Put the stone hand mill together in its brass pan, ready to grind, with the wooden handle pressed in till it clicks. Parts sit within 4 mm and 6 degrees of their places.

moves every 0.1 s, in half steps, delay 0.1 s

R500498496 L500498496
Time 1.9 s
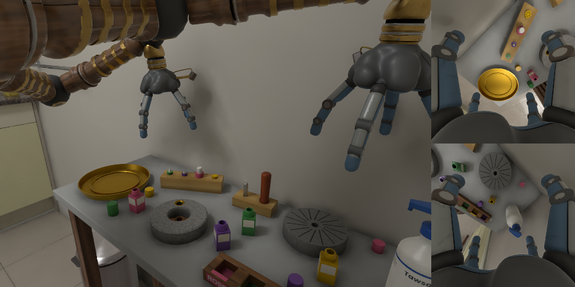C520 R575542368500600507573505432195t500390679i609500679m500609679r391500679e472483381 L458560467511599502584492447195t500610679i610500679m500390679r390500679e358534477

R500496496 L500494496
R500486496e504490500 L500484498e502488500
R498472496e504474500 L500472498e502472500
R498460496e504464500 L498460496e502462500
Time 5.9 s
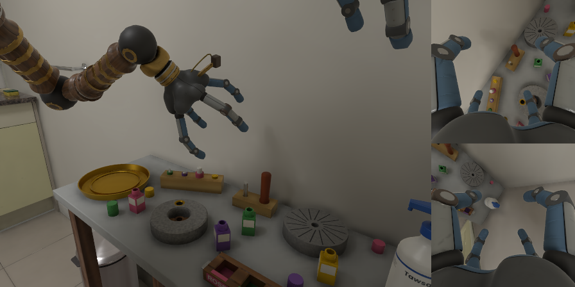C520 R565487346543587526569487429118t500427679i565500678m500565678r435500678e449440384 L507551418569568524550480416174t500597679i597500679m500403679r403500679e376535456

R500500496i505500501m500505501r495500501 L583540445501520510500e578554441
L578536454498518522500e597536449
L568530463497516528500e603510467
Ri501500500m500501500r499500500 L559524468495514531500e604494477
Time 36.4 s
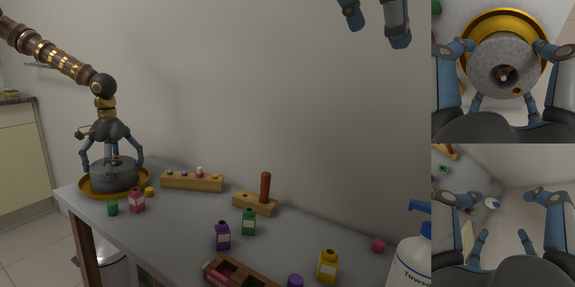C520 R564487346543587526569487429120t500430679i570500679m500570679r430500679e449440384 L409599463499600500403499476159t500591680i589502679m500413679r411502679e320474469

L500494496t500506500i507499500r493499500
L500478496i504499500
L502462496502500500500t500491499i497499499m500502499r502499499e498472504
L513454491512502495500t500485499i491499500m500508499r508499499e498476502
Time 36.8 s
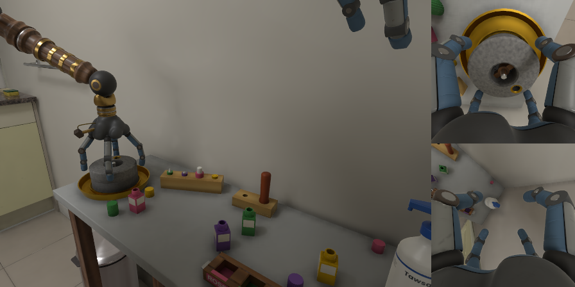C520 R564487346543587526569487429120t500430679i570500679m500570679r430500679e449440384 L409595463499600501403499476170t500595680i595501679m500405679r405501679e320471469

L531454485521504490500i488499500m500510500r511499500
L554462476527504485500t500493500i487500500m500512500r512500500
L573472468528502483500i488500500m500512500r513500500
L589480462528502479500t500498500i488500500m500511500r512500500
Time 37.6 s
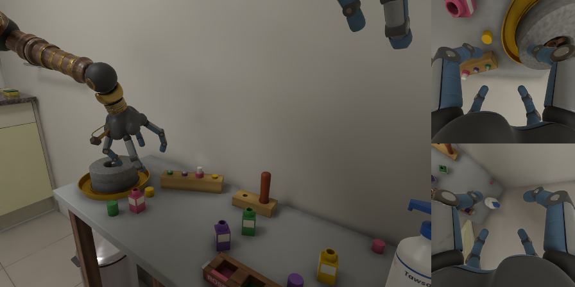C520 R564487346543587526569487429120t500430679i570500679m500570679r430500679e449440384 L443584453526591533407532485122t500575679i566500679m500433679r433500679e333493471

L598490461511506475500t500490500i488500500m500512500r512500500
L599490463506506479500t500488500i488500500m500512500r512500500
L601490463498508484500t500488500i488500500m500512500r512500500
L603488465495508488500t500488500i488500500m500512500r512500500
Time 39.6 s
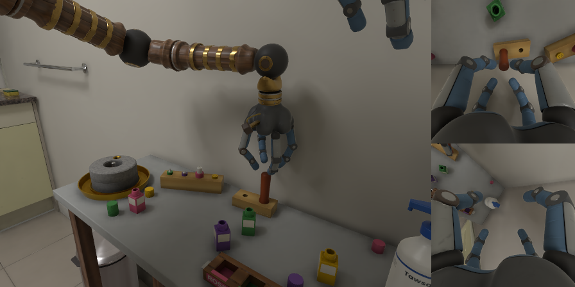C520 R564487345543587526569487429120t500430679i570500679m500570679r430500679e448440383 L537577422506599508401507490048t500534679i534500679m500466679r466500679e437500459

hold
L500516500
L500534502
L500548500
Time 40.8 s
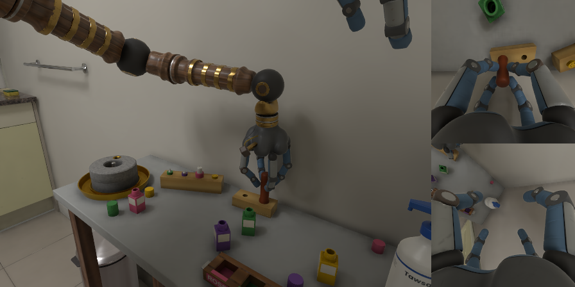C520 R564487345543587526569487429120t500430679i570500679m500570679r430500679e448440384 L537592423507599508401507490028t500523679i525500679m500476679r476500679e437506456

Lt500495500i494500500m500506500r506500500
Lt500499500i499500500m500501500r506500500
Lt500495497i492500496m500508496r508500496
Lt500486491i479500487m500521487r520500487
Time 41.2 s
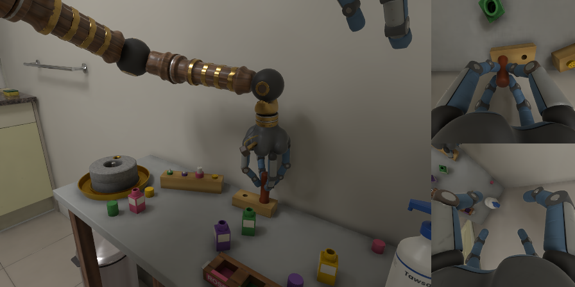C520 R564487345543587526569487429120t500430679i570500679m500570679r430500679e448440384 L537592423507599508401508490024t500522680i523500680m500478680r479500680e437506456

Lt500477486i468500479m500532479r531500478
L500494496t500477485i466500477m500534477r533500477
L500478496t500477486m500533478r532500478
L498460498
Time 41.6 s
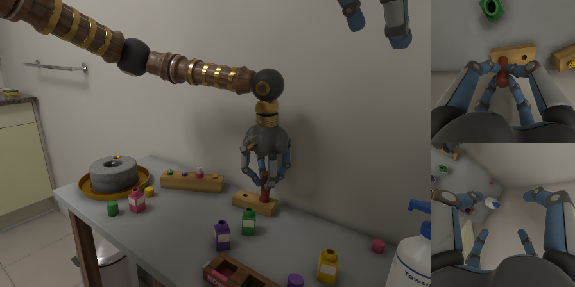C520 R564487346543587526569487429120t500430679i570500679m500570679r430500679e448440384 L537590422507599508401508490021t500520678i521500679m500479678r481500678e437505456

L492442501503500492500
L482432502504500481500
L463436510507502473500e431490548
L444450518509502469500e405498552
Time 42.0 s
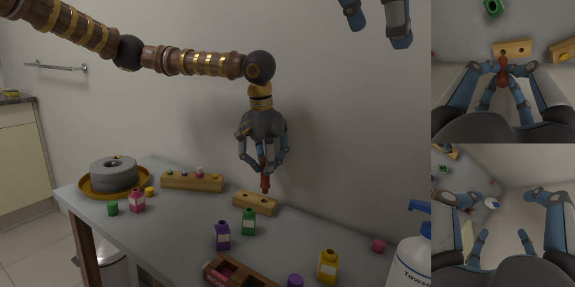C520 R565487345543587526569487429120t500430679i570500679m500570679r430500679e448440384 L533577424519597512403521491021t500519678i521500679m500479678r481500678e427502464

L426464526511502467500e384510548
L417474529513502466500e371518540
L407482532513502472500e367516532
L401488535514500480500e370512524
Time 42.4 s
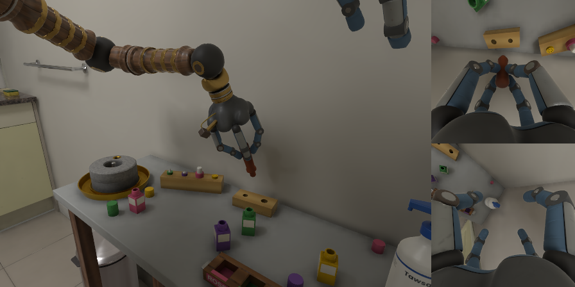C520 R564487346543587526569487429120t500430679i570500679m500570679r430500679e448440384 L516570431543588520410544495021t500519678i521500679m500479678r481500678e399505473

L399492535513498487500e377506515
L399496537513498491500e384496510
L400498539512498499500e396484509
L402498539509496505500e408474508
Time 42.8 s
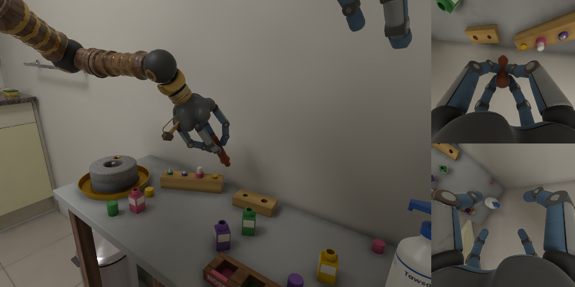C520 R564487345543587526569487429120t500430679i570500679m500570679r430500679e448440383 L494569440549582528414552499021t500519678i521500679m500479678r481500678e372505476

L402496539507494509500e416468505
L402496539509496509500e418462503
L400498539509496511500e418458501
L400498539507494511500e419456496
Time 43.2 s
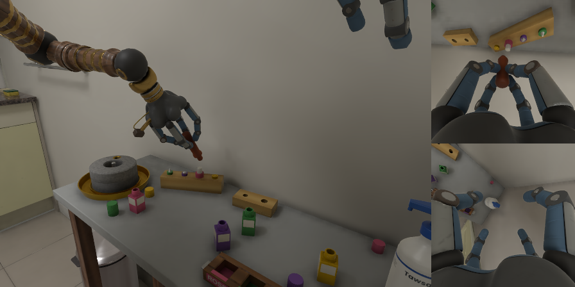C520 R564487346543587526569487429120t500430679i570500679m500570679r430500679e449440383 L469569451543583535411546499021t500519678i521500679m500479678r481500678e352497476

L402496539506494515500
L402496539502496518500t500478487i466499477r531501479
L402496541494496523500
L402494543489496525500
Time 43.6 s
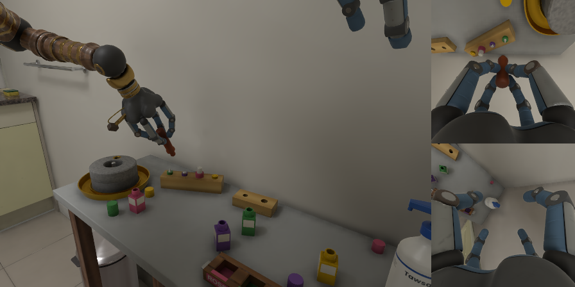C520 R564487345543587526569487429120t500430679i570500679m500570679r430500679e449440383 L450568459532587536407536497021t500519678i521500679m500479678r481500678e334485474

L404494542485496526500e445412492
L404496542482496524500e448410487
L402496543482498522500
L402496543480500518500
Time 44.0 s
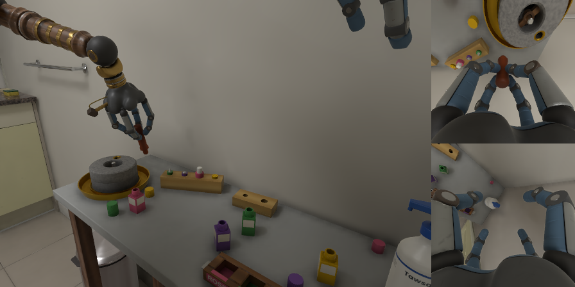C520 R564487346543587526569487429120t500430679i570500679m500570679r430500679e449440383 L427568468515595526402518492021t500519678i521500679m500479678r481500678e321466470

L406498540479500514500
L415502537479500510500
L440508526483500506500
L465510514488500503500
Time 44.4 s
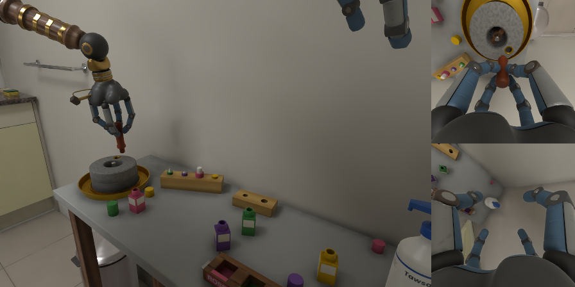C520 R564487345543587526569487429120t500430679i570500679m500570679r430500679e449440383 L409569476508599511401509490021t500519678i521500679m500479678r481500678e309455463

L484506504494500503500
hold
L500496496500500502500
L500496496
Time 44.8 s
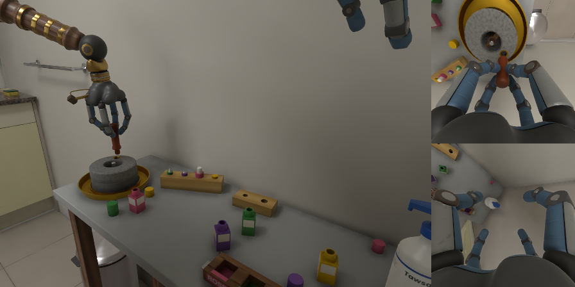C520 R565487346543587526569487429120t500430679i570500679m500570679r430500679e449440383 L407570477507599508401508490021t500519678i521500679m500479678r481500678e309455463

L500498498
L496506500498500500500
L492516501496500500500
L492520501
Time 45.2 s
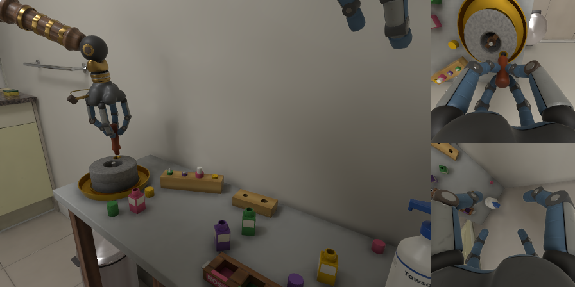C520 R564487345543587526569487429120t500430679i570500679m500570679r430500679e449440383 L407572477506600506401507489021t500519678i521500679m500479678r481500678e309456463

L496522498e507512505
L500524496
L502524496
L500522498
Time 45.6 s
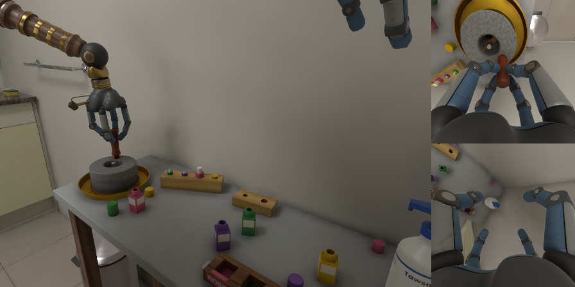C520 R564487345543587526569487429120t500430679i570500679m500570679r430500679e449440384 L406578477506600506401507489021t500519678i521500678m500479678r481500678e310459464

L498514498
L498506496
hold
hold
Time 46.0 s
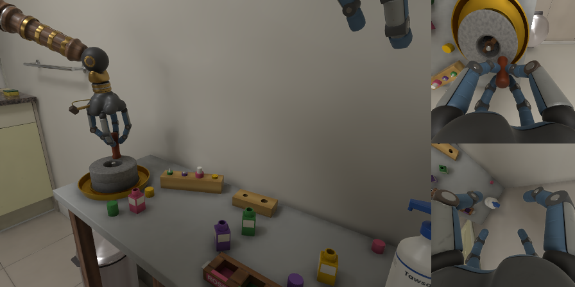C520 R564487345543587526569487429120t500430679i570500679m500570679r430500679e449440384 L406579477507600506401507490021t500519678i521500678m500479678r481500678e310461464

hold
L498506496
L498510496
L497514494
L497516494
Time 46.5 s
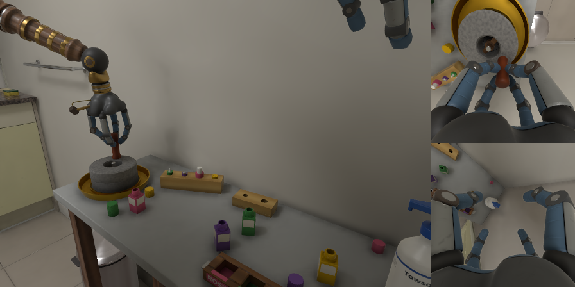C520 R564487345543587526569487429120t500430679i570500679m500570679r430500679e449440384 L406580477507600507401507490021t500519678i521500678m500479678r481500678e310461464

L497520492t500478486i467500478r532500478
L497524492
hold
hold
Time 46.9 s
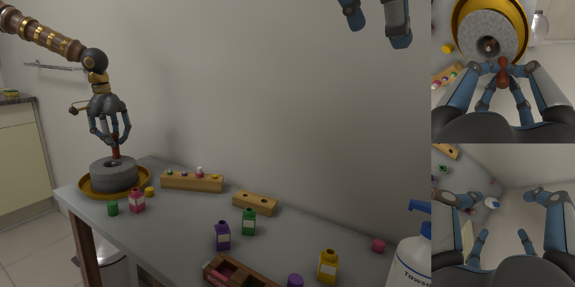C520 R564487345543587526569487429120t500430679i570500679m500570679r430500679e449440384 L406580477507600507401507490020t500519677i521499678m500479678r481499678e310461464

L497518494
L497512494
L498508496
L498502496
L498498496
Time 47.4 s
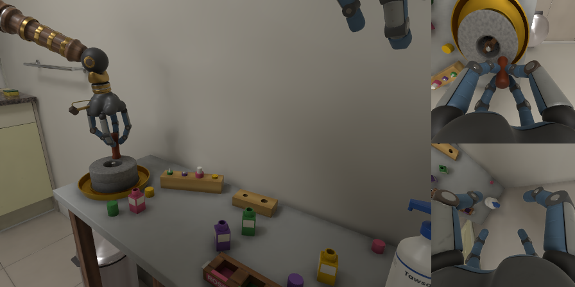C520 R564487346543587526569487429120t500430679i570500679m500570679r430500679e449440384 L406580477507600506401507490020t500519677i521499678m500479678r481499678e310461463

L500494496
L500494496
hold
L500494496
hold
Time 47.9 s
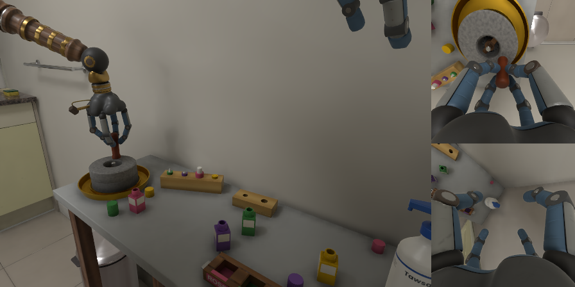C520 R564487346543587526569487429120t500430679i570500679m500570679r430500679e449440383 L406580477506600506401507489021t500519678i521500678m500479678r481500678e310461463

hold
Lt500489494i482500491m500518491r517500491
L500496496t500499500i499500500m500501500r501500500
Lt500501500i501500500m500499500r499500500
Lt500501499i501500499m500499499r499500499
Lt500501499i501500499m500499499r499500499
Lt500502499i502500499m500498499r498500499
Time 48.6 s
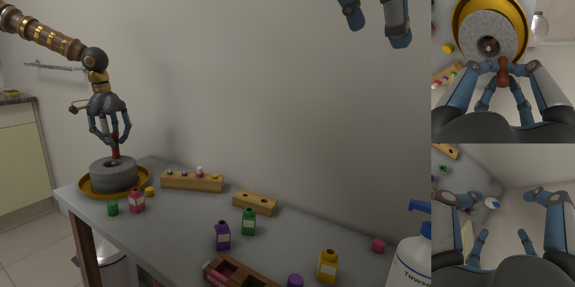C520 R564487345543587526569487429120t500430679i570500679m500570679r430500679e449440384 L406579477506600506401507489027t500522678i524500678m500476679r478500678e310461463

L500498498t500509500i509500500m500491500r490500500
L500496498t500510500r490500500
L500480496t500508501i506500501m500494501
L500460496t500503501
L500440496504500496500t500506501i506500500m500494500r493500501e493460491
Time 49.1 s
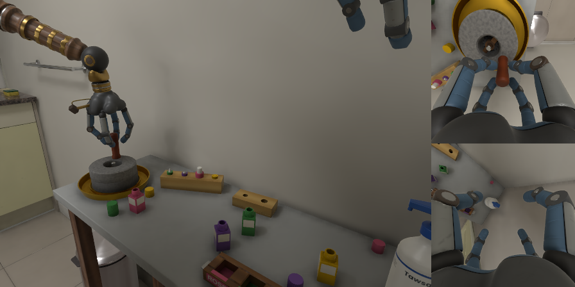C520 R564487346543587526569487429120t500430679i570500679m500570679r430500679e449440384 L406577477506600506401507490044t500532678i532500679m500468679r468500678e309458463

L505432493507500491500t500511501i512500500m500489500r488500501e484458484
L528446483517500486500t500516500i516500500m500484500r484500500
L558466476524500479500t500517500i518500500m500482500r482500500
L583482469524500477500
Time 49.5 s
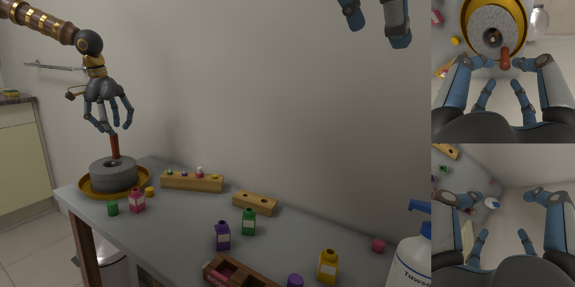C520 R564487345543587526569487429120t500430679i570500679m500570679r430500679e449440383 L411565475514598515402516491070t500546679i544500679m500456679r455500679e306455460

L597492466520500480500m500492500
L603498465518500484500t500502500
L603500465516500484500
L603502463516500484500
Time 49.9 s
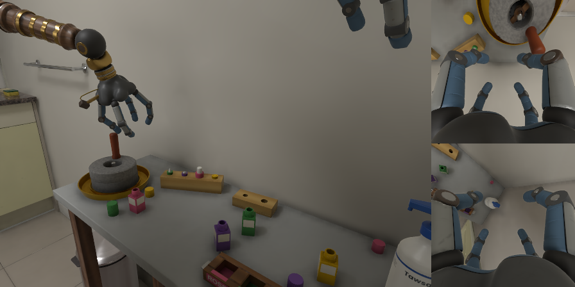C520 R565487346543587526569487429120t500430679i570500679m500570679r430500679e449440384 L436563468529591531405532494089t500554679i554500679m500446679r445500679e317473468

L599504463518500482500e584584529
L589510466522500480500
L573516470522500480500
L546520479516500484500
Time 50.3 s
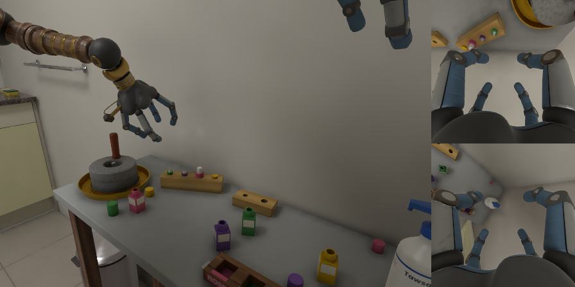C520 R565487345543587526569487429120t500430679i570500679m500570679r430500679e449440383 L454565463539582542410543499089t500554679i554500679m500446679r445500679e333492472

L521518488511500491500
L506510495
L500504496
hold
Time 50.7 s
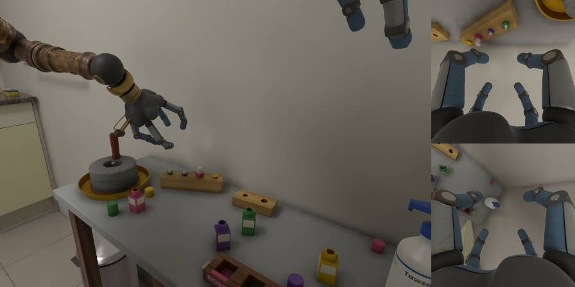C520 R564487346543587526569487429120t500430679i570500679m500570679r430500679e449440383 L459568461544577547413549502089t500554679i554500679m500445679r445500679e335498470

hold
hold
hold
hold
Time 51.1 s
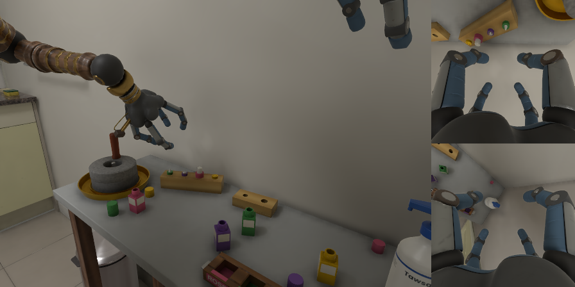C520 R564487345543587526569487429120t500430679i570500679m500570679r430500679e449440383 L459568461544577547413549502089t500554679i554500679m500445679r445500679e335498470

hold
hold
hold
hold
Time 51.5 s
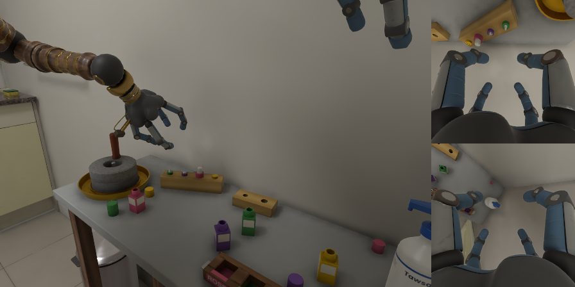C520 R564487345543587526569487429120t500430679i570500679m500570679r430500679e449440383 L459568461544577547413549502089t500554679i554500679m500445679r445500679e335498470

done
